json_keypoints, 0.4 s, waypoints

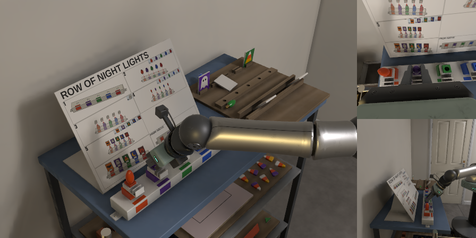R 799 272 960, 57 -28 -77, -43 -90 0, 21. Base. Camera 493 1015 1703, 24 -76 -61, -95 -30 0
{"arm": {"points": [729.8, 305.3, 1052.8, 807.5, 290.6, 960.2, 789.8, 253.6, 960.3]}, "base": [0.0, 0.0, 0.000]}

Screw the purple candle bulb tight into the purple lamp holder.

{"arm": {"points": [734.5, 314.6, 1051.2, 808.8, 287.2, 959.2, 788.6, 256.8, 959.2]}, "base": [0.3, -0.1, 0.000]}
